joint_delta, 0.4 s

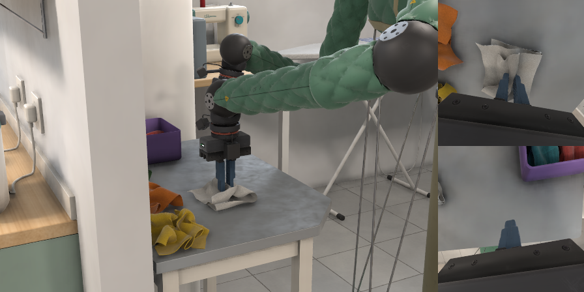R joints 1 24 -23 124 20 -99 18, 563 -183 102, 23 6 -97, 26 -97 0, 0. L joints 57 38 -92 104 58 -75 -9, 636 109 34, 0 0 -100, -98 -18 0, 11. Torso joints 892. Base. Camera 1019 1442 560, -25 -92 -30, -96 27 -2

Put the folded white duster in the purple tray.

L505504505510506492501497 B500500500
